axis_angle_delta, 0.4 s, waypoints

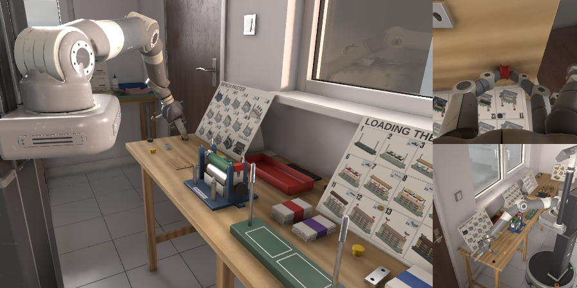R 403 696 25, 41 5 -91, -7 100 3, 15, tips 0 -21 176, 30 123 158, 0 17 178, -30 121 160. Base. Camera 236 -723 463, 21 92 -32, 98 -22 2

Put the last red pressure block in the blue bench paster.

position: -0.1 0.0 0.2; rotation: 0.80 0.56 0.19 0.3; gripper: 0.0; thumb: 0.0 2.0 -0.8; index: 0.0 -1.3 1.0; middle: 0.0 -2.9 -1.4; ring: 0.0 -1.2 0.9
base: 0.0 0.0 0.0
